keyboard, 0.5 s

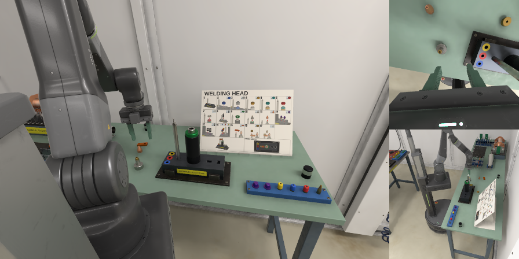R -230 339 611, 0 100 0, 100 0 9, 54. Base. Camera 504, -3 46 89, 100 6 0

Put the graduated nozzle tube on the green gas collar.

> a42 f56 w11 q30
